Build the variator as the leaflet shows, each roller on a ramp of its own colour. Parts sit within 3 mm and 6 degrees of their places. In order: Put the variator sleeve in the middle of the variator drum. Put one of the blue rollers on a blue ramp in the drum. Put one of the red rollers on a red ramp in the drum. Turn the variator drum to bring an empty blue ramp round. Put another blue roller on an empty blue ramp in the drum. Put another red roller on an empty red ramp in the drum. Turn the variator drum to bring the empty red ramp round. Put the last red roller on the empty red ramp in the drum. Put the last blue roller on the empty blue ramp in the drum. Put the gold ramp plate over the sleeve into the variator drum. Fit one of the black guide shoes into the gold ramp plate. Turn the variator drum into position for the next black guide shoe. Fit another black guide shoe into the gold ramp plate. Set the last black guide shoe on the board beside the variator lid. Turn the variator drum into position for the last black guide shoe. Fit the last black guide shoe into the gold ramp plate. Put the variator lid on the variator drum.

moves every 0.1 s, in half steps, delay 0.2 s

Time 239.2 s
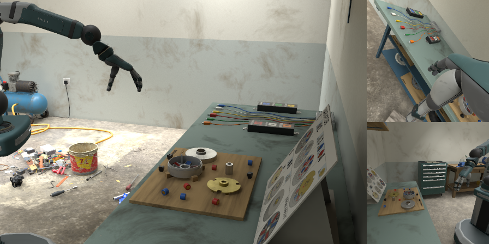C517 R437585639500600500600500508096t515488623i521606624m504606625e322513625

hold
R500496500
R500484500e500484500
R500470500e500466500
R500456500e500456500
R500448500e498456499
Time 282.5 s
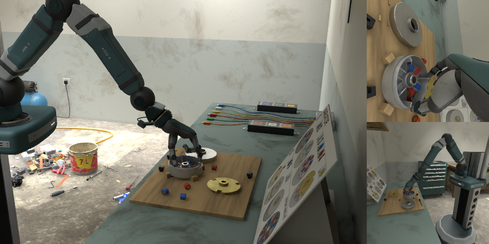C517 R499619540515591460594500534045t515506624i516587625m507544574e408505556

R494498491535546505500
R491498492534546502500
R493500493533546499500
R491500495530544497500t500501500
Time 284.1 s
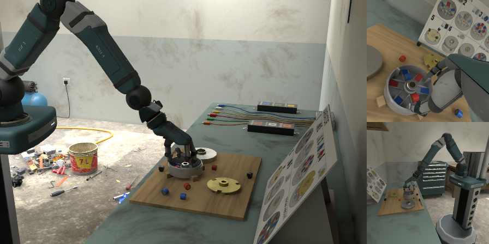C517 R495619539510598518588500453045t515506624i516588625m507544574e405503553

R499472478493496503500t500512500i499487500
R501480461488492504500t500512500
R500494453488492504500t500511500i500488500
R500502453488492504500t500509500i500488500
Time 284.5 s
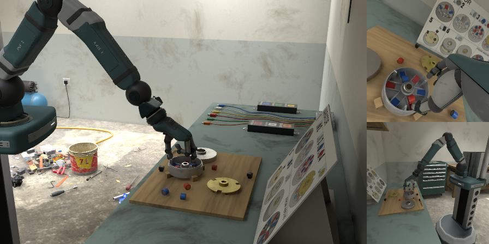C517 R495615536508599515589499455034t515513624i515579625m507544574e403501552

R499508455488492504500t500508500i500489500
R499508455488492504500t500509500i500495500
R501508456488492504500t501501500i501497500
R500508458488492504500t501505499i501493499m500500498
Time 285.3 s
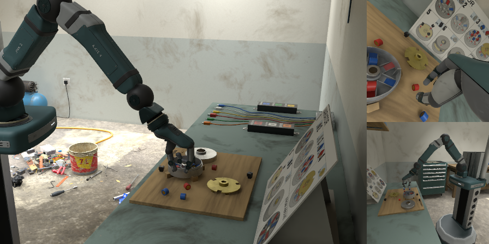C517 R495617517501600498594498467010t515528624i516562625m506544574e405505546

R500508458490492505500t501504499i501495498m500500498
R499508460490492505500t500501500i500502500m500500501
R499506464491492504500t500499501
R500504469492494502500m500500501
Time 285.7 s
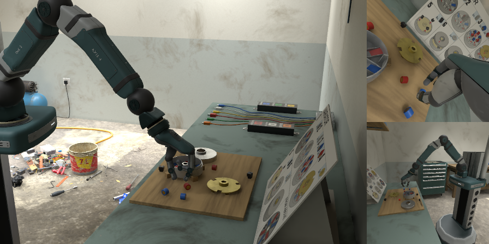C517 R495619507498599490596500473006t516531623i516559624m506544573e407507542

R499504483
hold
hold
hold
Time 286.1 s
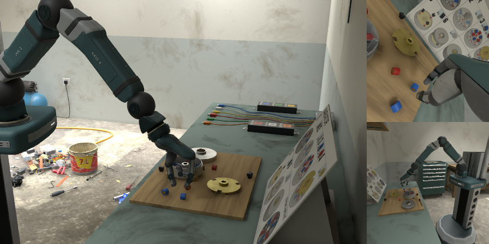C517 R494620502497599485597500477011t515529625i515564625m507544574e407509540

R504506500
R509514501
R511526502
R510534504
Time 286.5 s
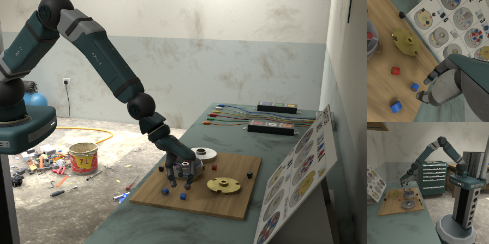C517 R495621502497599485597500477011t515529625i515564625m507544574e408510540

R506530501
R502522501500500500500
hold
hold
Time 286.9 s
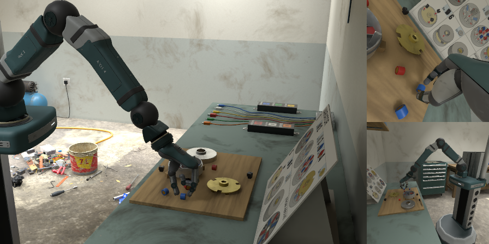C517 R497627502497599486597500477011t515529625i515564625m507544574e412513539

Rt500507500i500496500
R500500500
Rt500507500i500495500
Rt500506500i501495500
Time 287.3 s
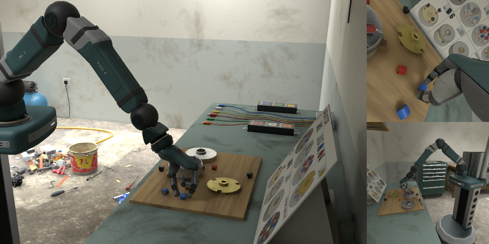C517 R497627502497599486597500477007t515531625i515563625m507544574e412513539

Rt500503499i500498499
Rt501506498i501495498m500500498
Rm500500497
Rt500507498i501493499
Rm500500497
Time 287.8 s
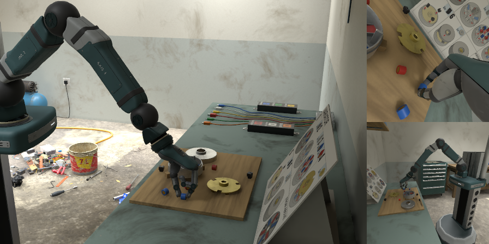C517 R497627502497599486597500477002t515535625i516561625m507544573e412513539

hold
Rm500500497
R500498500
R500488500m500500497
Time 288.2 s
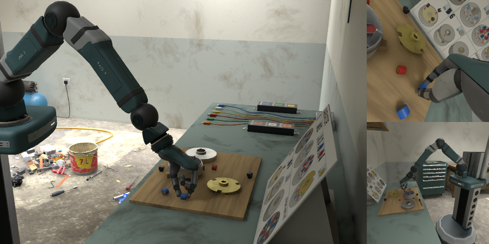C517 R497627502497599486597500477002t515536625i516560626m507544570e412513539

R501474503
R500454519500498500500
R500442538503496499500
R499456563505496499500
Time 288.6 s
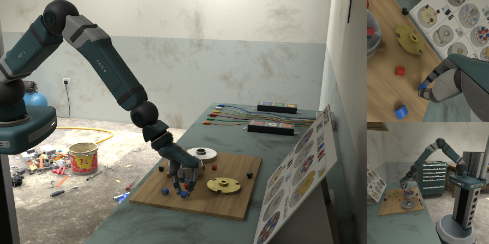C517 R497624503497599486597500477002t515535625i516560626m507544567e409510541

R498476583507496500500
R498490595507494500500
R499496598507492500500
R501502594508492498500
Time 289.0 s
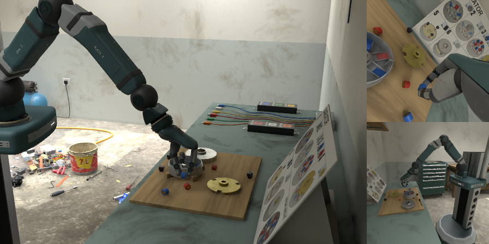C517 R496615518498599490598500481002t515535625i516560626m507544567e405504548

R502508585507494500500
R502514555504496500500
R500518526503498499500
R499514509
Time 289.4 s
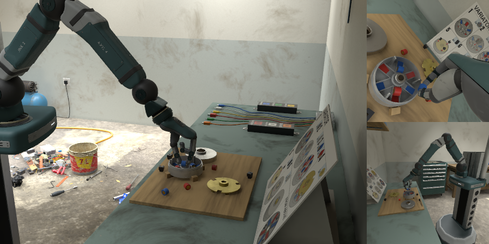C517 R496616536499600494599500486002t515535625i516560626m507544567e405503554

hold
hold
hold
R502512501500502496500t502506499i501493498
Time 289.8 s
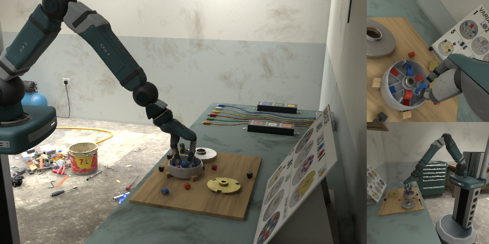C517 R496619538500600495599500486002t515535625i516560626m507544567e406504554

R501522503501504491500
R501526503501502491500
R500522500t501505498i501495498
Rt500502499i500498499
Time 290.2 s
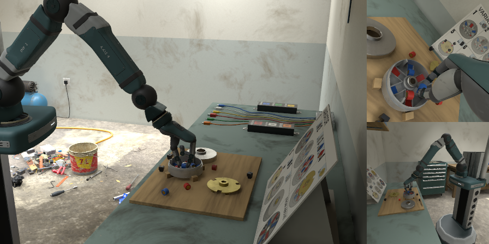C517 R496622538503600495599496484002t516535625i516560626m507544567e408505554

R500504500t500499500i500501500
Rt499497500i499503500
Rt500495500i500505500
Rt500493500i500506500m500499503
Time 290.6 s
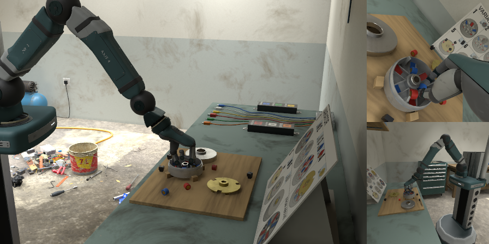C517 R497624538505600495599495484004t516534625i516561626m507544567e409506553

Rt500494500i500503500m500498504
Rm500499504
Rt500497500i499499500m500499503
Rt500498499
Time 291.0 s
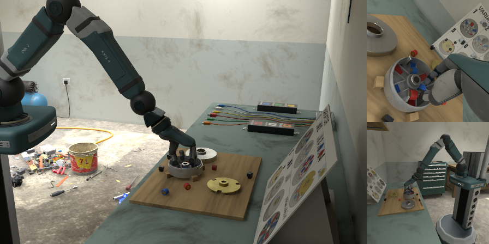C517 R497624538505600495599495484010t515529625i516565626m507543569e409506553

Rm500500502
Ri500499500
Rt501499500
R500498500t501500501m499501501
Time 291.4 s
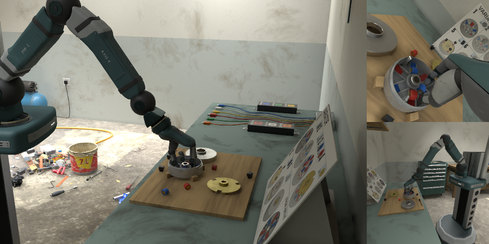C517 R497624538504600495599495484011t515528624i515565626m507542572e409506553

R500486500m499501501
R500470500t501501501
R499452497500502500500t500502500m500501501
R498442492504508498500
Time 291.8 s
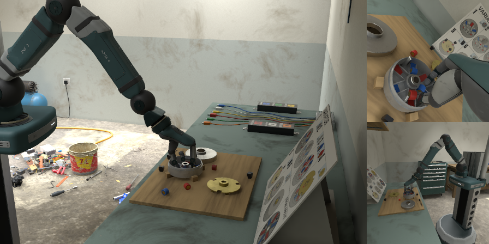C517 R497622538504600495599495484012t515527624i515564626m506543573e407505554

R497462475515526491500
R493492458525542482500
R492508448531550477500
R490514447533552476500
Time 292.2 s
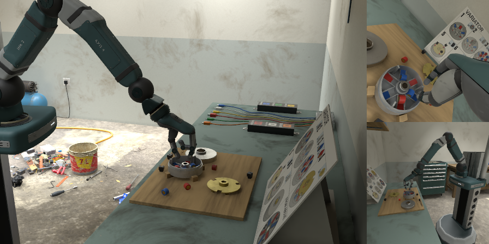C517 R496613535509600502595492471011t515529624i515564626m506544574e402501553

R488516446535550474500
R490516444534550471500
R488516446534548471500
R487518448535546470500
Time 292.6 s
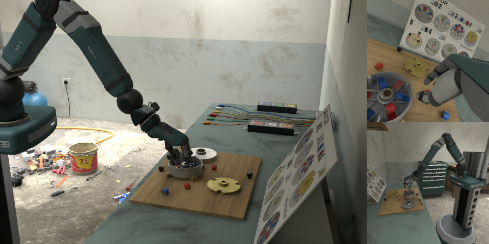C517 R495616525532593519575488435010t515529624i515564626m506544574e403503548

R487518448535544470500
R490518452532540470500
R491514464525530478500
R494508475517520484500
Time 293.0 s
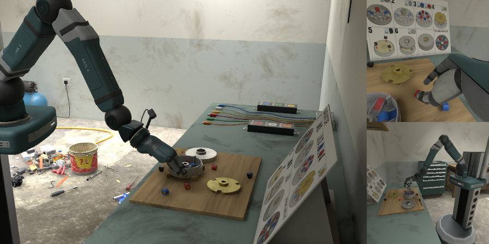C517 R494618516555579526550493414010t515529624i515564626m506544574e406506543

R497504486
hold
R499500497500500500500
hold
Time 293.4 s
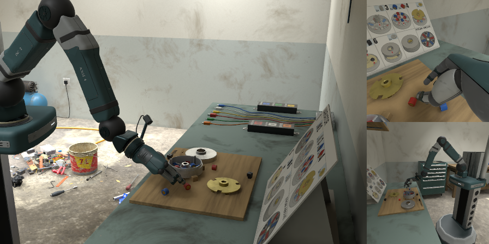C517 R493620510569568526535500406010t515529624i515564626m506544574e408509540

R499500502
R505500508500498500500
R511500516499496502500
R517506529499492502500
R520514536499490502500
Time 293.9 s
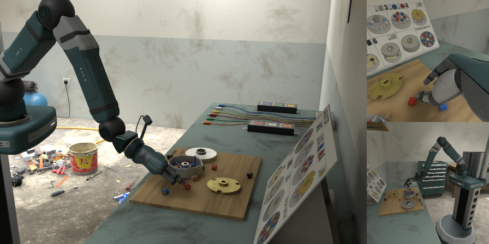C517 R494620511568568527536500407010t515529624i515564626m506544574e408509540

R513528524
R504538509
R502534501
R500522500
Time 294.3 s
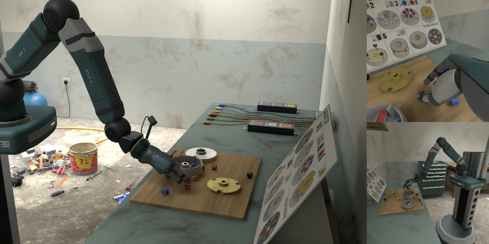C517 R497625517566569529541500409010t515529624i515564626m506544574e412513541

R499510502
hold
hold
Rt500505500i501494500
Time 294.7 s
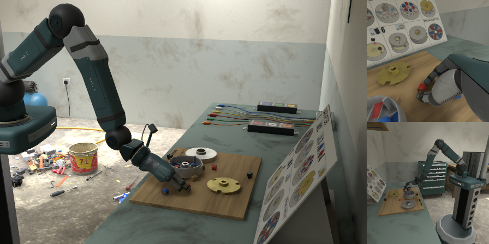C517 R497629517566569529541500409010t515529624i515564626m506544574e414515541

hold
Ri501493500
Rt500505500i501493500
Rt500502499i500496499
Rt501505498i501494497m500500497
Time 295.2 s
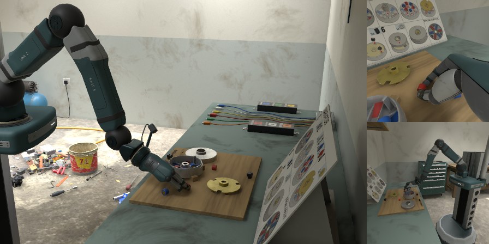C517 R497629517566569529541500409004t515532625i516559626m506544574e414515540

hold
Rt500509498i501492498m500500497
Ri501493499m500500497
Rt500508499m500500497
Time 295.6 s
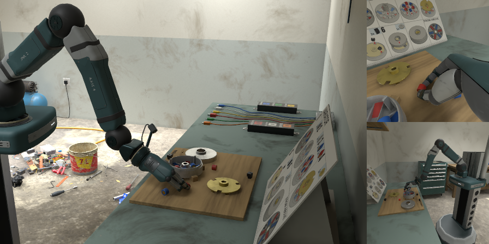C517 R497629517566569529541500409003t515532624i516558625m506544572e414515540

hold
R500498500i501492497m500500497
R500486500
R501468503498498503500
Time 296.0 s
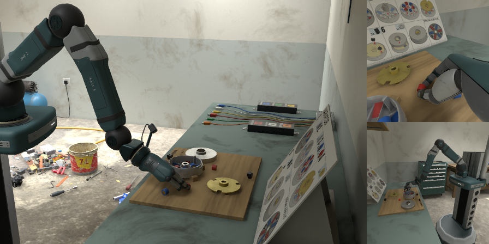C517 R497629517566569529541500409003t515533625i516558626m506544569e414515541

R502442515492490509500
R505428531482478517500
R506444551474466524500
R510470565468456530500
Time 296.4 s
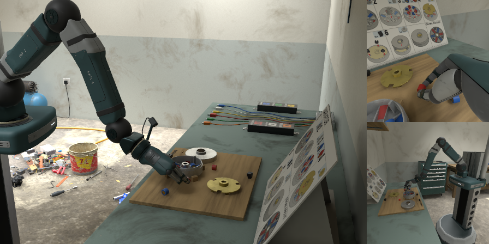C517 R497622518563572530544499410003t515533625i516557626m506544567e410510543

R511486570465450530500
R510492572465448530500
R510496572468448530500
R512498573469446528500
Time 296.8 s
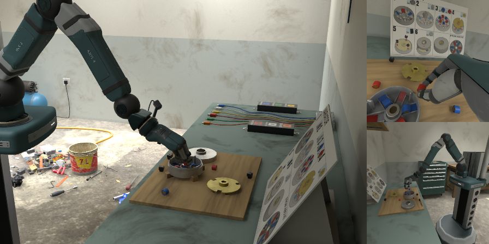C517 R498614530538589526569491429003t515533625i516557626m506544567e404502550

R510504572469446523500
R509510566473448521500
R506520548481464516500
R502524527490480508500
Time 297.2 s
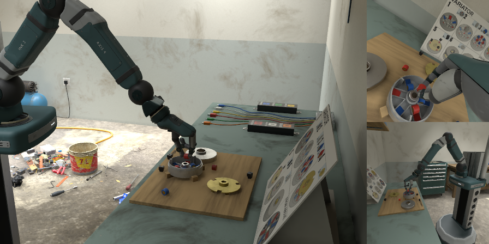C517 R499615546508599511595495468003t515533625i516557626m506544567e405502557

R501516514496492502500
hold
hold
Rt502508498
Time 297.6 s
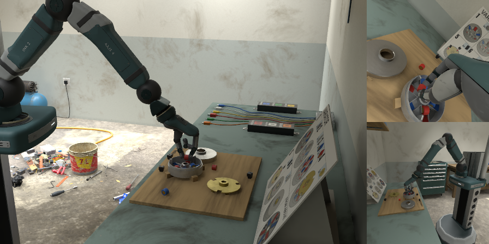C517 R499619551501600504598499482003t515533625i516557626m506544567e407504558

R500502500
R501512498503504502500
R501522498506506506500
R503524499504506505500
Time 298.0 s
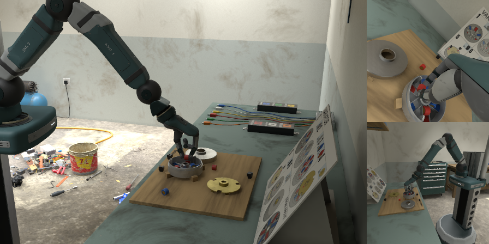C517 R499619551501600504598499481003t515533625i516557626m506544567e408505558

R503520499t501506498i501495499
R500512500t500502500i500498500
Rt500499500i500501500
Rt500496500i500503499
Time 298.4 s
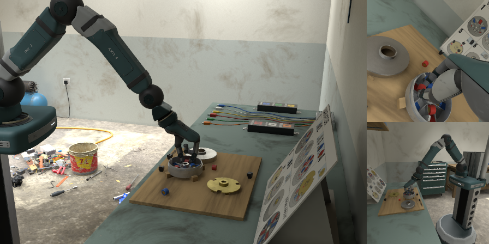C517 R499624551499600507598503478003t516533625i516558626m506544567e411507558

Rt500495499i499505499
Rt500494499i499507499m500500502
Ri499505500m500501504
Rt499497500i499505500
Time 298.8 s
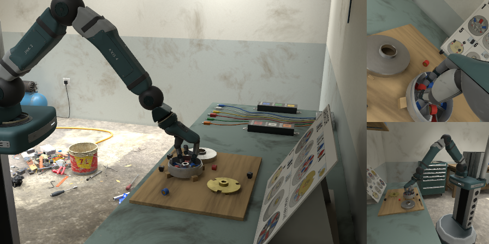C517 R499624551499600507598502478007t516530625i516560625m506544567e411507558

Rm500501503
Rt499502500i501500500m500499504
Rt500506499i501496499m500499501
Rm500499498
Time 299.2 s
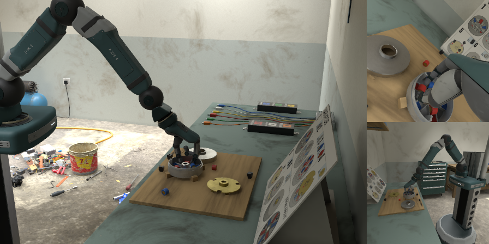C517 R499624551499600507598502478012t516527624i515564625m506545571e411507558

Rt500504499
R500498500t500503500i500497500m500500497
R500486500t499498501i499503501m500500504
R500474500498498499500t499500500i499502500m500500502
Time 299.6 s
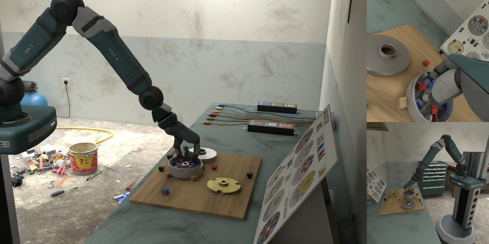C517 R499624551499600507598502478005t516532623i516560624m507544570e411507558

R497462501492490498500t499494501i499508501
R495460501484478495500t499483501i499517501m500500502
R492470505474464493500t500476501i499524501
R490488505465456492500t500479500i500520500
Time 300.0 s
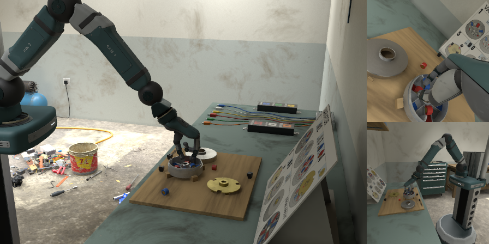C517 R499618551500600503599500483010t515530624i515565625m507544572e406503558

R486498503461452490500
R486498503458452488500
R485498502457452490500
R485502502457454490500
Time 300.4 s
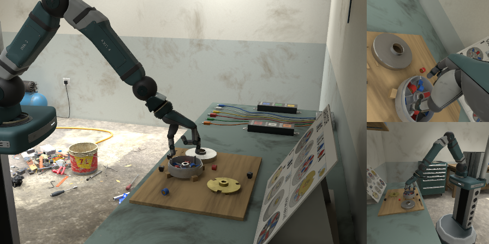C517 R497615551510597478598494517043t515507625i515587625m507544574e403501560

R486508503457458490500
R487512502459462491500
R493520500475476494500
R497526501
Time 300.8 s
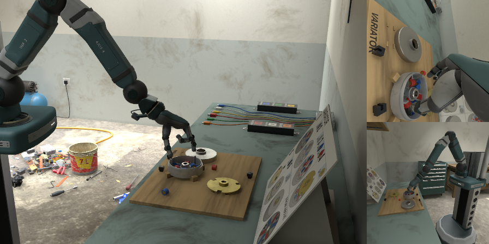C517 R494615550529584455587497550045t515506624i515588625m507544574e402500561

R498520499
R500508500500500500500
hold
hold
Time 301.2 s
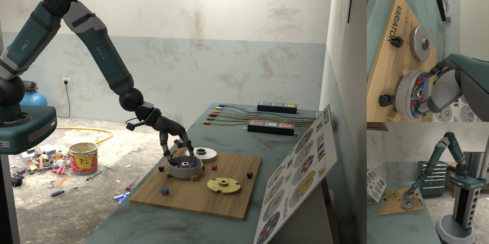C517 R494619550533580451583500556045t515506624i515588625m507544574e405502561

R500500500t501500500
R500500500502502501500
R502498501507506504500
R504498500514512508500
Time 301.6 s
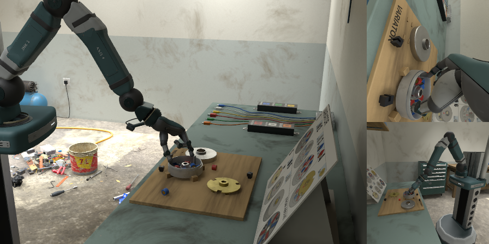C517 R494619550533581451583500555045t514506624i515588625m507544574e405502561

R508496498523522512500
R513496498533532515500
R513496498536538515500
R514498497537542513500
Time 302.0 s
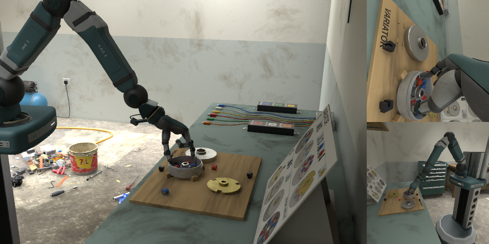C517 R495619550518590461591500542045t515506624i515587625m507544574e405502561

R514500492536544510500
R512502491534544506500
R510500492533546504500
R510498492532546501500
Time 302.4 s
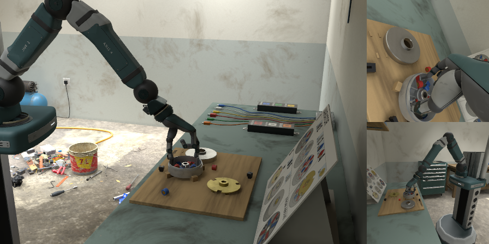C517 R497619551502599483599500511045t515506624i516587625m507544574e407503559

R510500492530544497500i499501500
R508500491526540495500
R505502491522534495500
R502502492519528495500
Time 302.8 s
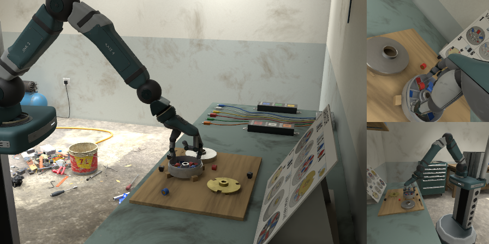C517 R499619550501600504598500482045t515506624i515587625m507544574e407504558

R501502494518526494500
R502502492516524493500
R502502492513520494500
R501500494510516495500
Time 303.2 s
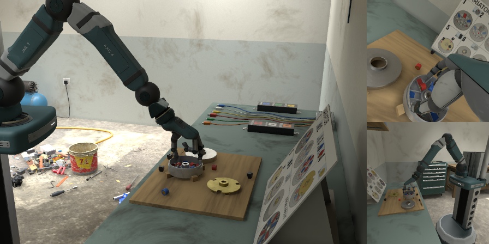C517 R500619550508598519592500460045t515506624i515588625m507544574e408504557

R500500496507510497500
hold
hold
R498488499
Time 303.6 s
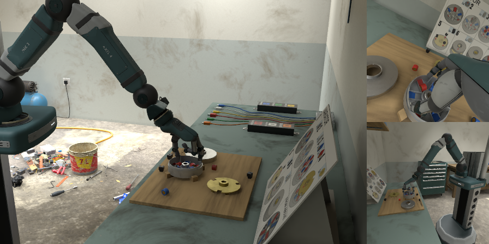C517 R500619549512597523588500453045t515506624i515587625m507544574e408504557

R501474498t500506500i500494500
R513472498497498501500t500512500i500488500
R527478498497494501500i501488500
R532490501496494502500t499510500i500488500
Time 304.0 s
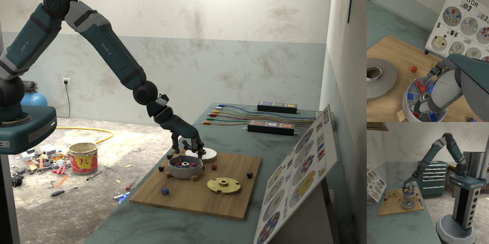C517 R501615549512597523589500454038t515510624i515582625m507544574e406503557

R525498501497496501500t500509500i500488500
R519504500497496501500t500508500i500488500
R514504499t500509500i500495500
R512502500t500506500i500497500
